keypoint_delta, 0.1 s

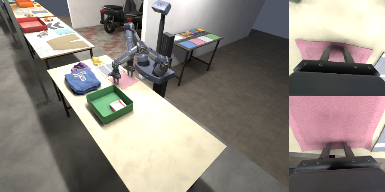R -92 1026 1585, 0 100 0, -77 0 64, 43. L -232 1026 1420, 0 100 0, -77 0 64, 42. Base. Camera 1045, 5 64 76, 100 -8 0

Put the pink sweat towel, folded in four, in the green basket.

R500505500 L500505500
